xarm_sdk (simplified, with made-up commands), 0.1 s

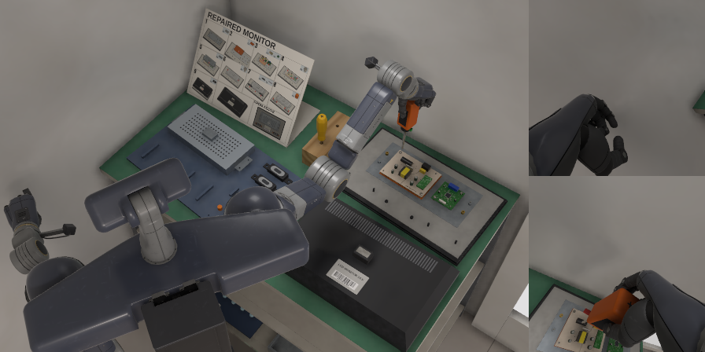R 355 -769 275, -2 1 -100, 33 -94 -2, 35, tips 15 20 125, 23 70 126, 5 70 125, -10 43 56, -22 42 51. L 500 269 210, 57 0 -82, -82 0 -57, 6, tips 17 -32 107, 18 -62 108, 6 -43 74, -10 -40 66, -21 -39 59. Base. Camera -641 1 1643, 56 -19 -81, -38 -93 -5
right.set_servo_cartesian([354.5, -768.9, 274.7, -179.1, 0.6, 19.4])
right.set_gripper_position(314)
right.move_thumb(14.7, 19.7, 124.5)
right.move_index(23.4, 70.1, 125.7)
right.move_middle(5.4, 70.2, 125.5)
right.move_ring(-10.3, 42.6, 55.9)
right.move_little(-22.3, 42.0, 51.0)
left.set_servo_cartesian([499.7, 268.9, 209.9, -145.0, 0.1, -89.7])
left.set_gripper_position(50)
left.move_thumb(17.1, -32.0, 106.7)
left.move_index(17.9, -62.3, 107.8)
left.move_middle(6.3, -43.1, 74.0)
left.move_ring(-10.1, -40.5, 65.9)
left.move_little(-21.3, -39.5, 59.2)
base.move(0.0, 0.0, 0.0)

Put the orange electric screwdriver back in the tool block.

right.set_servo_cartesian([400.4, -740.2, 275.5, -178.8, 0.2, 21.9])
right.set_gripper_position(181)
right.move_thumb(17.9, 60.5, 108.6)
right.move_index(21.2, 48.3, 118.7)
right.move_middle(5.1, 50.8, 117.6)
right.move_ring(-10.3, 42.7, 55.6)
right.move_little(-21.8, 42.0, 51.1)
left.set_servo_cartesian([499.4, 269.0, 209.9, -145.1, 0.0, -89.7])
